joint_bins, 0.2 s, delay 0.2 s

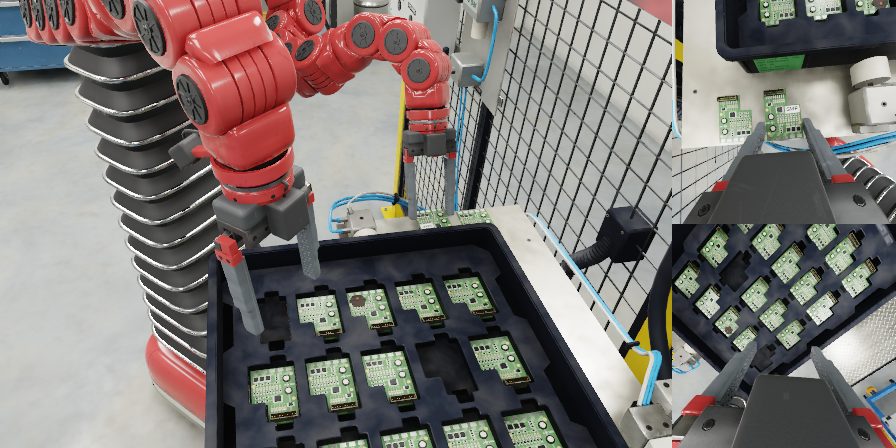R joints 69 35 -26 4 16 -36 -11, 636 -431 1198, 9 4 -100, -2 -100 -4, 80. L joints 2 9 -29 27 -43 -37 -54, 607 -19 1026, 30 -30 -90, -71 -71 0, 54. Torso joints 833. Camera 909 -714 1618, -45 62 -64, 81 58 0

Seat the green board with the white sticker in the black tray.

128 128 128 128 128 128 128 255 130 133 115 124 101 128 133 140 129
